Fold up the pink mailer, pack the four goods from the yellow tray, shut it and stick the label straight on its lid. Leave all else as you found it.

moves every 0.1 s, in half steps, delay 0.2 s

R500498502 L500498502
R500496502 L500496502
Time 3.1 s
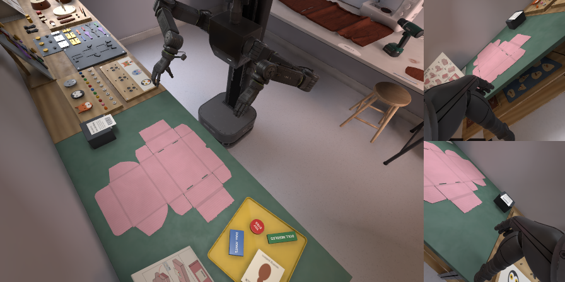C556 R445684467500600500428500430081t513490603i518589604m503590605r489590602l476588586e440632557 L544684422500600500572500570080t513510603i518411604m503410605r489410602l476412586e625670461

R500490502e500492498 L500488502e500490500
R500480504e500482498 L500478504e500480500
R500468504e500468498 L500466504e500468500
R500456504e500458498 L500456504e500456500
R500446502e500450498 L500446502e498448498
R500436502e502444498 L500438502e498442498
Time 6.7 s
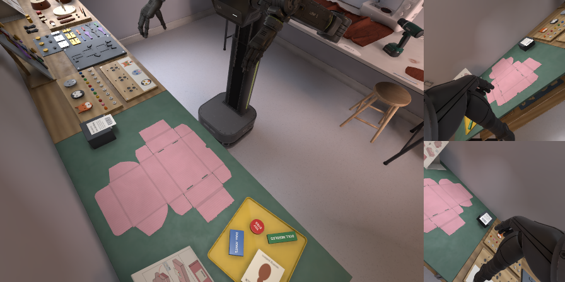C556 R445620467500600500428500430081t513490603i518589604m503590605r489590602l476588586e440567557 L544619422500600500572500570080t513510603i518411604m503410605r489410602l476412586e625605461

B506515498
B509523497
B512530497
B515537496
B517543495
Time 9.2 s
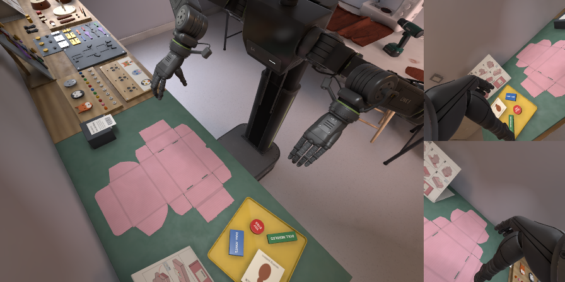C556 R474619380500600500423500436081t513490603i518589604m503590605r489590602l476588586e475567469 L568618327500600500577500564080t513510603i518411604m503410605r489410602l476412586e653605359

hold
hold
hold
hold
hold
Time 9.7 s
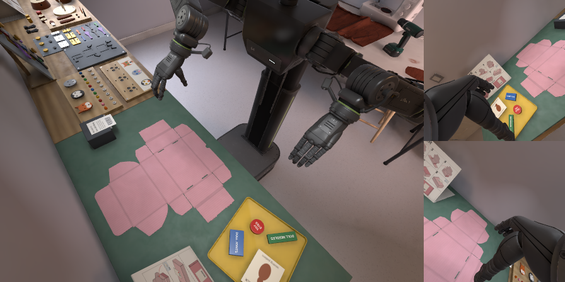C556 R474620379500600500423500436081t513490603i518589604m503590605r489590602l476588586e476567469 L568619326500600500577500564080t513510603i518411604m503410605r489410602l476412586e653605359

Rr500497501
Ri501500500m501500500r500480499l501490505
Ri502500500r501451484l504464503
Rm502500500r502450462l506447484
Rr502468458l505458462 L500498504
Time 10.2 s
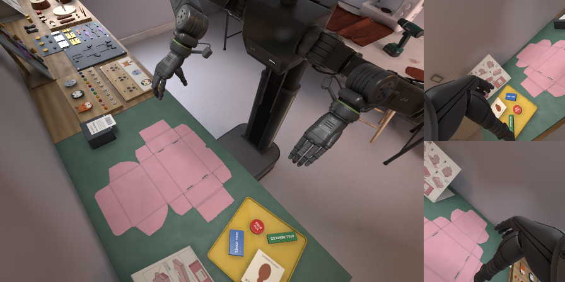C556 R474620379500600500423500436081t513490603i518589604m504590605r489576603l477582589e476567469 L568619326500600500577500564080t513510603i518411604m503410605r489410602l476412586e653605359

Rl502482463
hold
Rl500501493
Rr500500496
Rr500500498 Lr500503501
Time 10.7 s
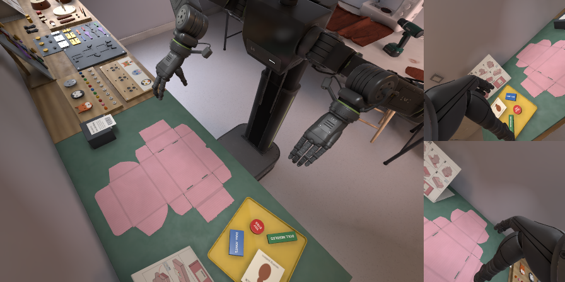C556 R474620379500600500423500436081t513489603i520589604m505590605r492533559l482533552e476567469 L568619326500600500577500564080t513510603i518411604m503410605r489410602l476412586e653605359

Rr500500498 Li501500500m501500500r500520500l501510505
Li502500500r501549484l504536503
Lm502500500r502551462l506553484
Lr502532458l505542462
Ll502518463
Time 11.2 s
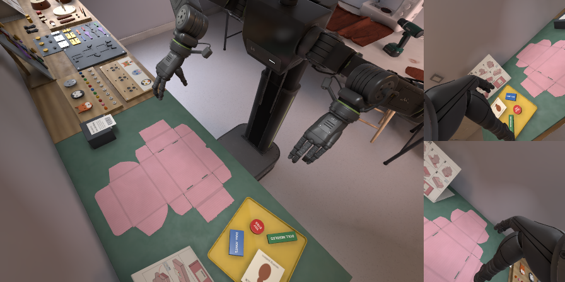C556 R474620379500600500423500436081t513489603i520589604m505590605r492533556l482533550e476567469 L568619326500600500577500564080t513510603i519411604m504410605r490458587l480449589e653605359

Ll500502479
hold
Lr500500496l500500497
L504500498500498502500
L511504485504492506500
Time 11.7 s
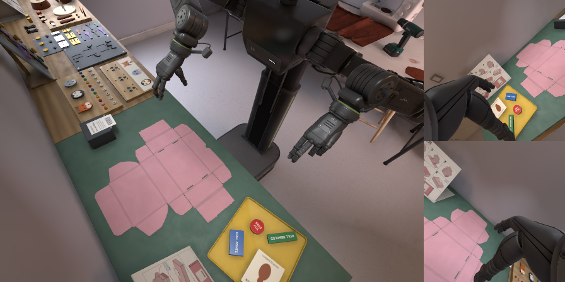C556 R474620379500600500423500436081t513489603i520589604m505590605r492533556l482533550e476567469 L568619326500600500577500564080t513511603i520411604m505410605r492467558l482468551e653605359

L522512468507482514500
L533522452511474519500e519534521
L544538437516464527500e522552525
L553556424520458535500e520566529
L556578416527452542500e518584535
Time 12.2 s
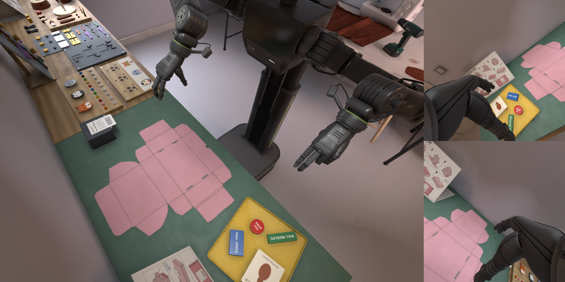C556 R474620379500600500423500436081t513489603i520589604m505590605r492533556l482533550e476567469 L573622319490599506567503574080t513511603i520411604m505410605r492467556l482468550e656610362

L552606414529450546500e511598537
L539636417531450548500e492616535
L515666425531454546500e470630532
L482692437525462540500e444640526
L438708450512476527500e413640516
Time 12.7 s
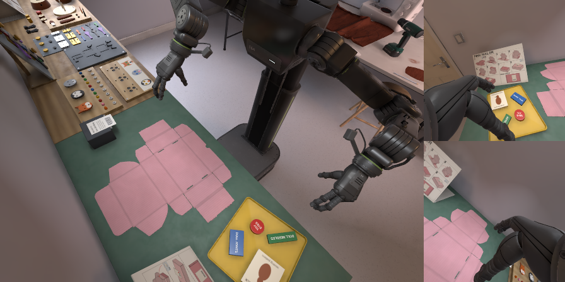C556 R474619379500600500423500436081t513489603i520589604m505590605r492533556l482533550e476567469 L582645301455588517537501593080t513511603i520411604m505410605r492467556l482468550e657631370

L390710467497492512500e384632506
L343694487484510497500e357614496
L302664507471526486500e339592487
L271626525458538479500
L254584541450546475500
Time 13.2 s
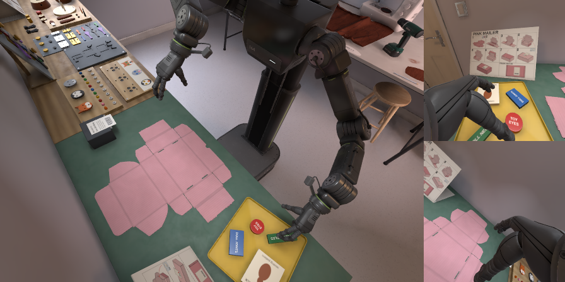C556 R474620379500600500423500436081t513489603i520589604m505590605r492533556l482533550e476567469 L559687293446583515533504594080t513511603i520411604m505410605r492467556l482468550e633657370

L253542551444550476500
L265506556440552478500
L289480556441550480500e359486486
L321466552445544484500e381476488
L359462546453536487500e403474493
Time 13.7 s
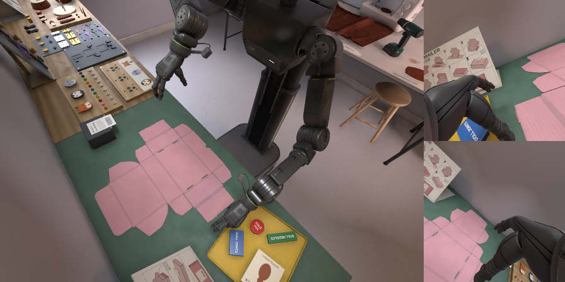C556 R474620379500600500423500436081t513489603i520589604m505590605r492533556l482533550e476567469 L510698302464593497565527571080t513511603i520411604m505410605r492467556l482468550e599661367

L398464535463526490500e428478497
L437474522476516496500e454484499
hold
hold
L500496504
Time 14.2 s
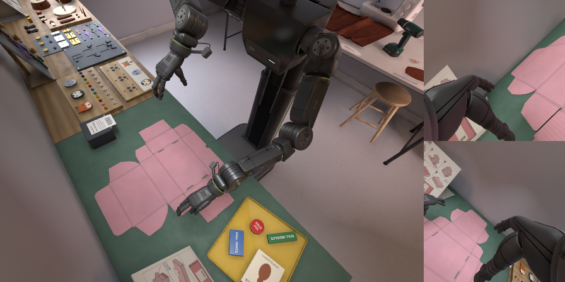C556 R474620379500600500423500436081t513489603i520589604m505590605r492533556l482533550e476567469 L489692307468593481579537549080t513511603i520411604m505410605r492467556l482468550e585658365

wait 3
L500498502
R502500502
R512504497495502492500
R537516483488506471500
R574526465478512441500
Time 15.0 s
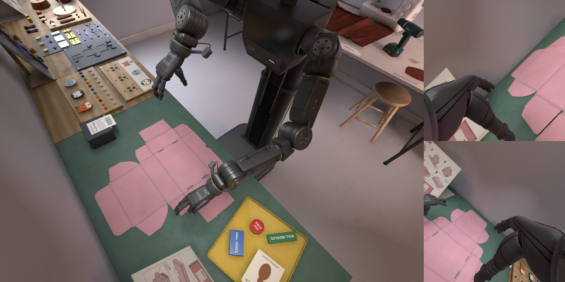C556 R474620379501600500423501436081t513489603i520589604m505590605r492533556l482533550e476567469 L488692307468593480579538549080t513511603i520411604m505410605r492467556l482468550e585658366

R613530446470522406500e477566480
R644516430463536370500e474584476
R659486419463554334500
R646442412468570300500
R598398409480586269500
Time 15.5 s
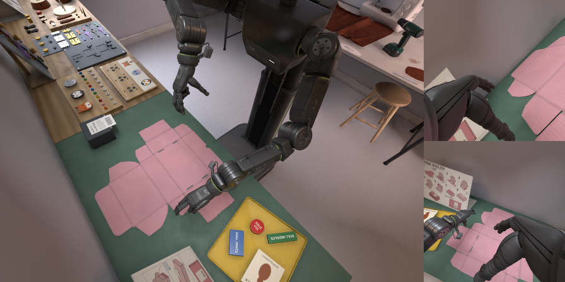C556 R500623366562574474427543447081t513489603i520589604m505590605r492533556l482533550e471580465 L488692307468593480579538549080t513511603i520411604m505410605r492467556l482468550e585658366

R512366411494594240500
R402368420509598215500
R284412442516598196500
R188500477517596186500
R139614522511594187500
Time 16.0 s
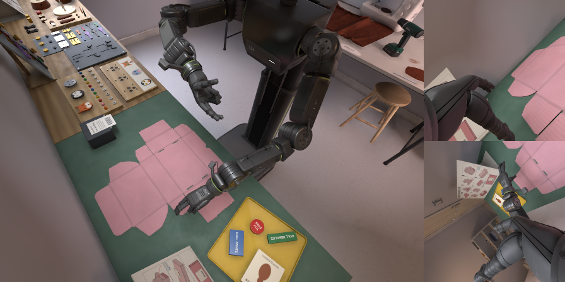C556 R504597347549452427530587462081t513489603i520589604m505590605r492533556l482533550e468606462 L489692307468593480579538549080t513511603i520411604m505410605r492467556l482468550e585658365

R146730574503594195500
R203816620497594216500e561660544
R288858653493592242500e564636550
R373848665491590278500e561610548
R442806656494582318500
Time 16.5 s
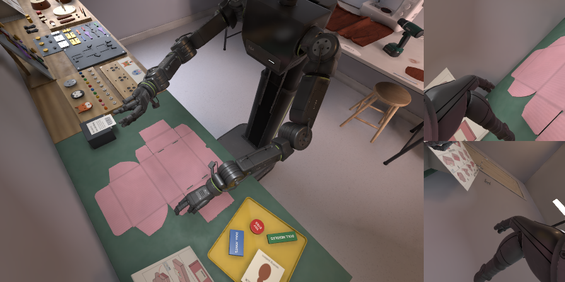C556 R428641359423537448527446421081t513489603i520589604m505590605r492533556l482533550e477646472 L488692307468593480579538549080t513511603i520411604m505410605r492467556l482468550e585658365

R487740631497568362500
R508666594498548406500
R512594555500528446500
hold
R503514510501506490500
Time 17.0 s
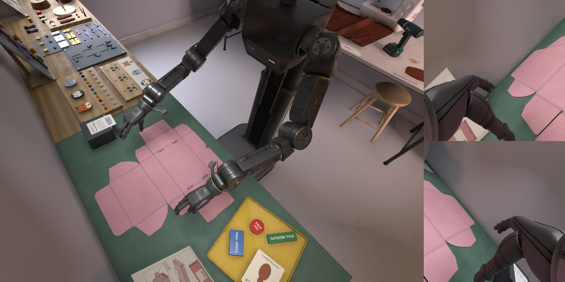C556 R423690384472591471441460430081t513489603i520589604m505590605r492533556l482533550e486660479 L488692307468593480579538549080t513511603i520411604m505410605r492467556l482468550e585658366

R502502504
hold
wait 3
R502496502
R502496504
hold
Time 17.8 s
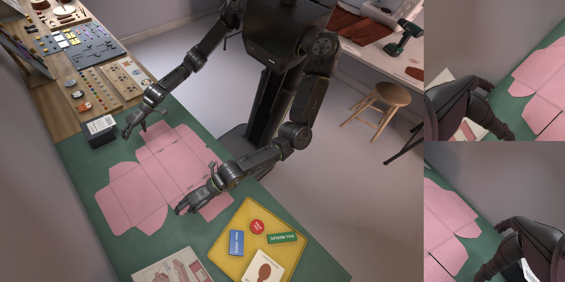C556 R424691385475593472437463431081t513489603i520589604m505590605r492533556l482533550e487660479 L488692307468593480579538549080t513511603i520411604m505410605r492467556l482468550e585658366

hold
hold
R500522502t500503501i500494501m500497500 L502522502t500497501i500506501m500503500
R500542502t500509501i500488501m500491500 L502542502t500491501i500512501m500509500
R502542502t500512501i500486501m500488500 L502542502t500488501i500514501m500512500
Rt500512500i500488500m500488500 Lt500488500i500512500m500512500
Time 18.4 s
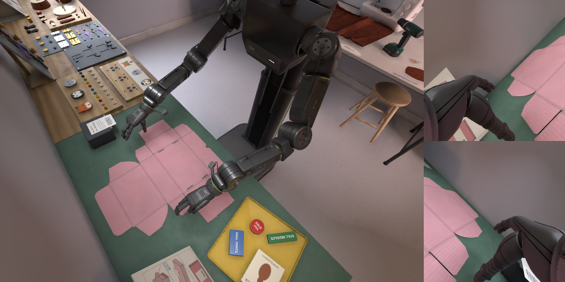C556 R423694386475593472437463431079t513493604i520582605m505586605r492533556l482533550e487661479 L488695307468593480579538549079t513507604i520418605m505414605r492467556l482468550e585658366

Rt500511500i500489500m500488500 Lt500489500i500511500m500512500
Rt500512500i500489500m500488500 L502500504t500488500i500511500m500512500
Rt500507500i500496500m500489500 Lt500493500i500504500m500511500
Rt500505500i500496500m500495500 Lt500495500i500504500m500505500
Rt500504500m500497500 Lt500496500m500503500
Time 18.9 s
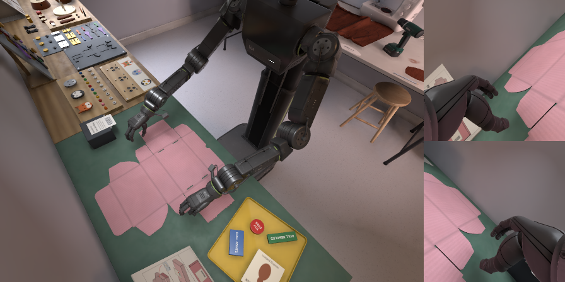C556 R424697386475593472437463431043t513511605i520565606m505567605r492533556l482533550e488661478 L489698307468593480579538549042t513489605i520435606m505433605r492467556l482468550e584658367

hold
Rt500504499i500497499m500497499r500501499 L502496504t500496499i500503499m500503499
Rt501514498i500492499m500492498r500500498l500500498 Lt501486497i500508498m500508498r500500498l501499499
Rt500501500i500501500m500499500r500501500l500500499 Lt500499500i500499500m500501500r500499500l501500500
Rm500502501 Li500497501m500498501
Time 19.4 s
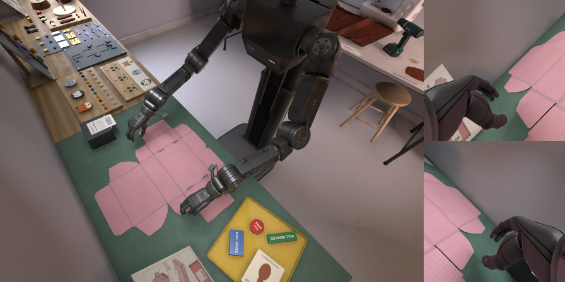C556 R424697386475593472437463431030t513518604i520560605m505561604r492534555l482533550e488661478 L489698308468593480579538549030t513482604i520440605m505439604r492467555l482467549e584658367

Ri500504500r500500501l500500501 Lr500500501l500500501
hold
hold
R496536496t500499500 L494534498t500501500
R489568491 L486568495500502500500
R491576493 L486576495
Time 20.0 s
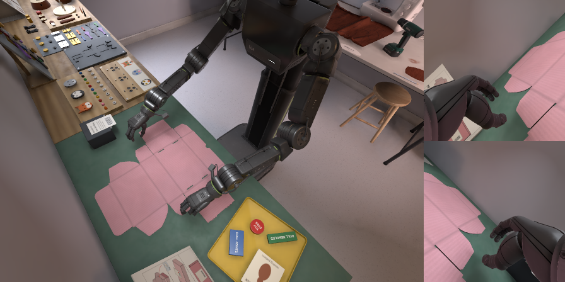C556 R424698386475593472437463431034t513516604i520563605m505563605r492534556l482533550e488661478 L489698307468593480579538549034t513484604i520437606m505437605r492466556l482467550e584658367

R496558496 L492558495
R500540500 L500536498
R502526502 L504524502
hold
L502508504
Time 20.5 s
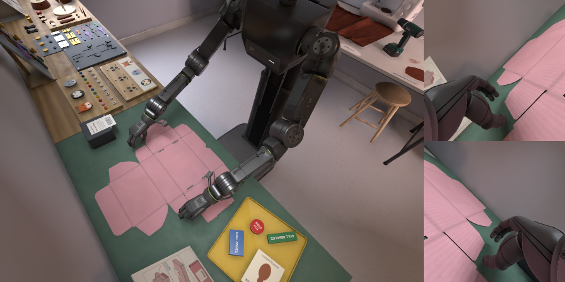C556 R422711384475593472437463431035t513515604i520563605m505563605r492534556l482533550e489660472 L486711306468593481579538548035t513484604i520437606m505437605r492466556l482467550e576655367

hold
hold
Rt500497501 Lt500503501
hold
R506504500 L501506508t500504501
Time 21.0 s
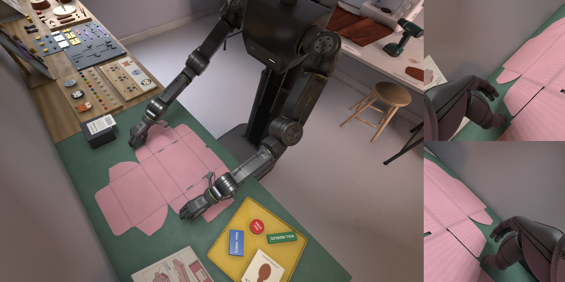C556 R422711384475593472437463431033t513517604i520563605m505563605r492534556l482533550e489659471 L487711306468593481579538549033t513483604i520437606m505437605r492466556l482467550e575654367

R514504497t500496501 L501504518
R520502507t500496500 L504504532
R524502524t501495500 L509502547t502506501
R523502547t502493501 L514502559t503508501
R522500561 L516500565t503509501
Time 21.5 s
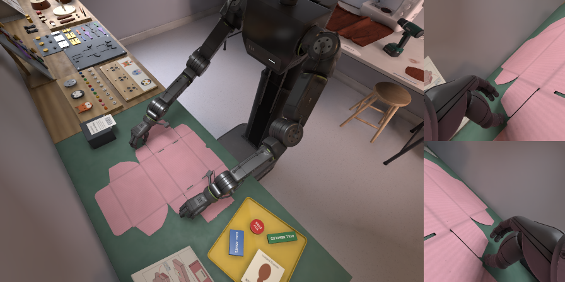C556 R424711385475593472438463431032t512519604i520563605m505563605r492534556l482533550e491662474 L487711310468593481579537548031t510480604i520437606m505437605r492466556l482467550e579659369

R521500567t501492501 L519502567t504510501
R519502567 L520502565
R520504565t501493500 L522504565t505509501
R522504565t501493500 L526504562t505509501
R530504562e515516571 L534504562t505509501
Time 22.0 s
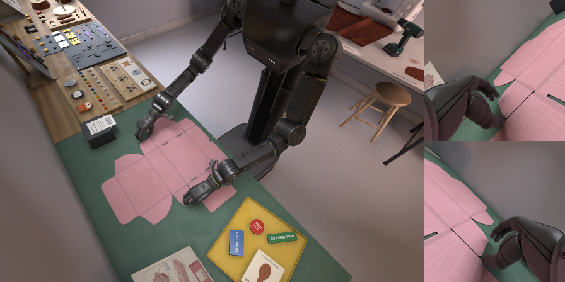C556 R428711396475593472437463432034t513516605i520563605m505563605r492534556l482533550e493667485 L490711321468593481579538548033t511483604i520437606m505437605r492466556l482467550e586667376

R540504561 L544504559t505509501
R550504561 L552504561t505509501
R558504562 L560504560
R564502564 L564504562t504509500
R566502564t501493501 L566504564
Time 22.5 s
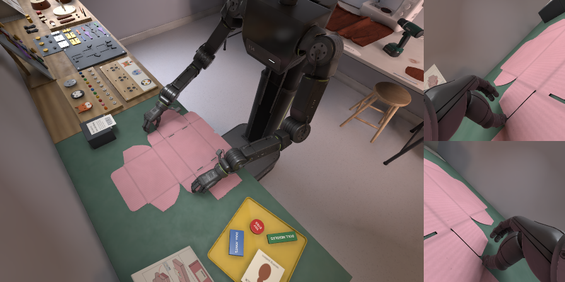C556 R436711410475593472437463432034t512516604i520563605m505563605r492534556l482533550e498672503 L498711335468593481579538548034t513484605i520437606m505437605r492466556l482467550e598675387

R562500562t501493501 L564502558t502509500
R552494559 L559496548
R537492548 L548494535
R522494531t501495500 Lt500506500
Rt500499500 L515496507t499504500
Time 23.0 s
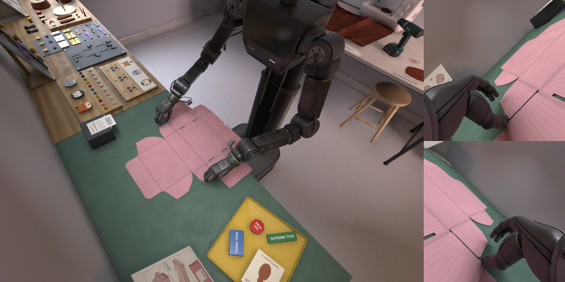C556 R447710422475593472437463432039t513512605i520563605m505563605r492534556l482533550e507674517 L511711346468593481579538548039t516489605i520437606m505437605r492466556l482467550e612678396

Rt500501500 Lt498501500
Rt500503500 Lt497499500
Rt499504500 Lt497497500
Lt498495500
Lt499495500
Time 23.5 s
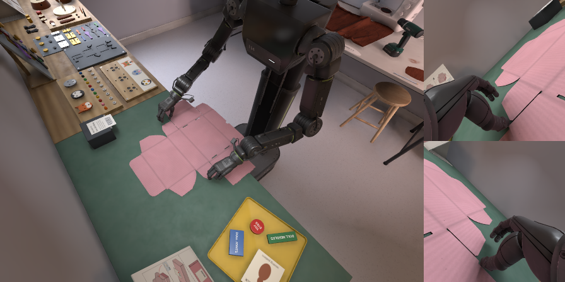C556 R449710424475593472437463431038t513513605i520563605m505563605r492534556l482533550e508674519 L512710347468593481579538548041t513490605i520437606m505437605r492466556l482467550e613678396

Rt500502500 Lt500496500
L502500500
hold
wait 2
R498466496502498500500 L498466498500502498500
R493436488504494498500 L494436496502504496500
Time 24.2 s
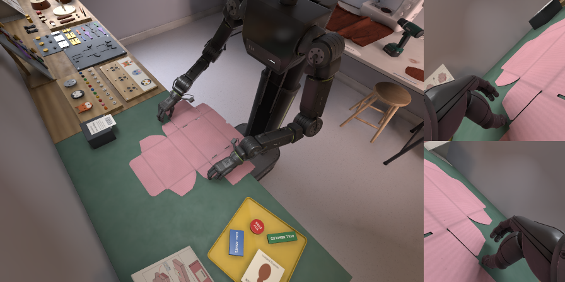C556 R449710424475593472437463431035t513515605i520563605m505563605r492534556l482533550e508674519 L512710347468593481579538548036t513485605i520437606m505437605r492466556l482467550e613678396

R486426473508484495500 L479428489503512492500
R479438457510474493500 L463440484505522488500
R474454446513468491500 L452454479507528485500
R474466444513468489500 L450464479507528485500
R481476459509478491500 L467476486505520490500
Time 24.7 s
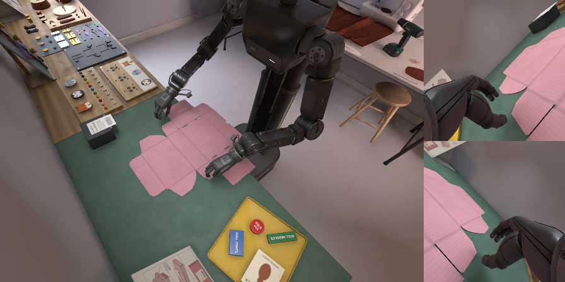C556 R446699419480595474444468424035t513515605i520563605m505563605r492534556l482533550e494667516 L508700345471595485584532543036t513485605i520437606m505437605r492466556l482467550e609674385

L483484493504512494500
hold
R502496502500498500500 L502496502
hold
hold
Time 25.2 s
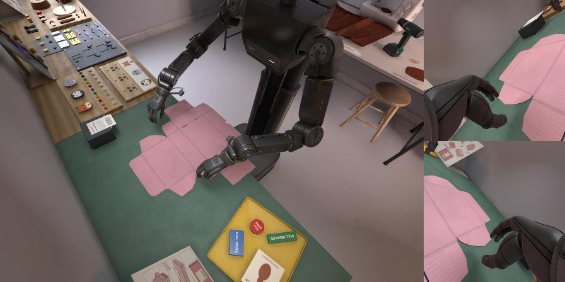C556 R443696412487597478452474416035t513515605i520563605m505563605r492534556l482533550e487663512 L503696342476597491591526534036t513485605i520437606m505437605r492466556l482467550e605670377

hold
hold
B499500500
B491500500
B480500500
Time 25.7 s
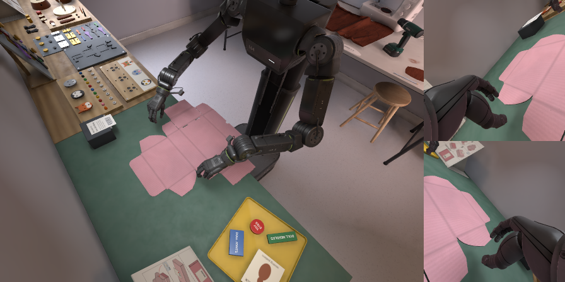C556 R443696412487597478452474416035t513515605i520563605m505563605r492534556l482533550e487663512 L503696343476597491591526533036t513485605i520437606m505437605r492466556l482467550e605670377

B473500500
B477500500
hold
hold
hold
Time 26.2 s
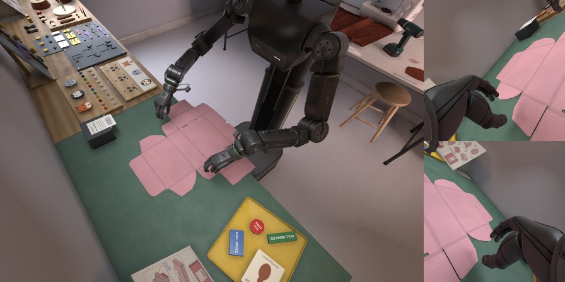C556 R452695419487597477452474416035t513515605i520563605m505563605r492534556l482533550e494663518 L511695349476597491591526533036t513485605i520437606m505437605r492466556l482467550e613670383

hold
hold
L509492507
hold
hold
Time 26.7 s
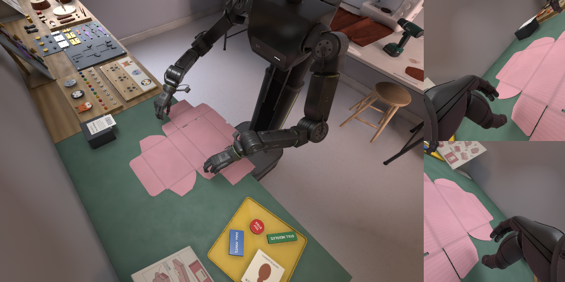C556 R451696419487597478452474416035t513515605i520563605m505563605r492534556l482533550e494663518 L510696349476597491591526533036t513485605i520437606m505437605r492466556l482467550e612670383

hold
hold
hold
R519502491486492505500t500502500m500499500 L525506540499504510500
R535506480475484510500t500506500i500496501m500495500 L545516579497510520500
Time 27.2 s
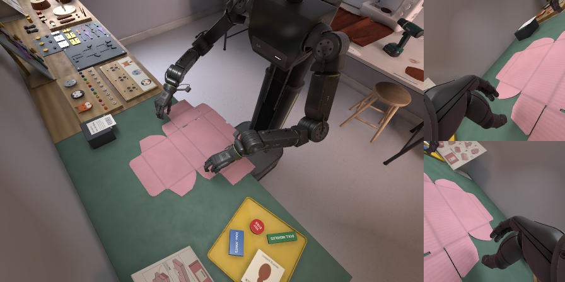C556 R451696419487597478452474416035t513515605i520563605m505563605r492534556l482533550e494663518 L510696349476597491591526533036t513485605i520437606m505437605r492466556l482467550e612670383

R548510471465480512500t500507500 L562522610496514526500
R556510470461478511500t500506499i500495500m500495500 L568520620494514528500
R560510466460476509500t500506500i500493500m500495500 L570518620496514526500
R562512462462472505500t500505500i500493500m500495500 L570516620496514526500
R569514455466468500500i500494500m500495500 L572514619498514526500
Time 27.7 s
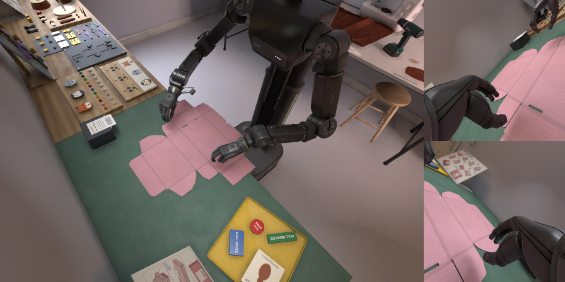C556 R457697414485591461463458417024t513522605i520559606m505558605r492534556l482533550e498665521 L518699364463593490589538527035t513485605i520437606m505437605r492466556l482467550e627673393

R577514451470466496500t500505500i500493500m500495500 L572512619498514526500
R583514448483462491500t500506500i500493500m500495500 L574510619498514524500
R583512446497460488500t500506500i500493500m500494500 L574510619496512524500
R575510453513460487500t500506499i500493499m500494499 L574514619495512522500
R567508457525462488500t500506499m500494499 L570522616495512522500
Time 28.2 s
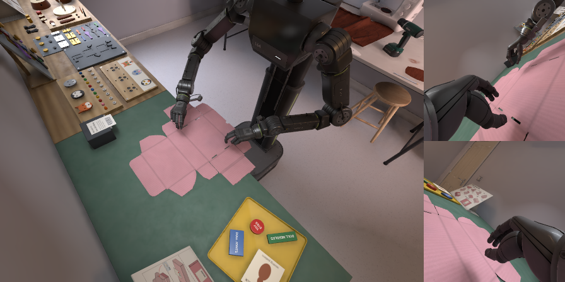C556 R475700402499578438483439423006t513530605i520548606m505550606r492534556l482533550e487657515 L534702391445583492581556517035t513485605i520437606m505437605r492466556l482467550e651669412

R562506462533466490500t500502499m500499499 L555546603494512522500
R556506466536468494500t500508497i499495498m500497498r500500499l501500499 L536568584494510522500
R550504469538468495500t502518492i497491496m499493496r500500497l501500498 L520558555495506516500
R544504471540470499500t503526487i496486494m499489494 L510534529497504510500
R540502473540472501500t503518492i497490496m499493497l501500498
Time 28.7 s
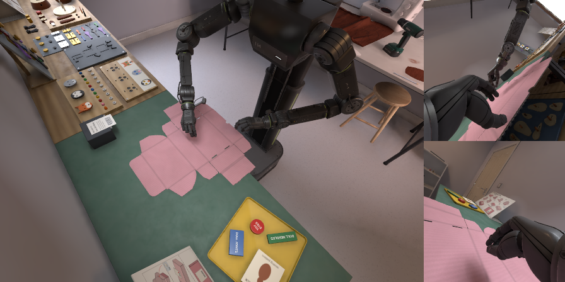C556 R490702393520587455500454411000t513536604i520542605m505544604r492534555l482533550e474635494 L544710412431573493572569508035t513485605i520437606m505437605r492466556l482467550e659665421

R534504476540474503500t502507497i499494498m500498499r500500498l501500498
R527514482532478504500t501498500i501499499m501502501r500500498e545412369
R519528491524484504500i500499500r500500498l500500498e544462407
R512542497514490503500i500499500r500500498e531510452
R506548502r500501499l500501499e519540479
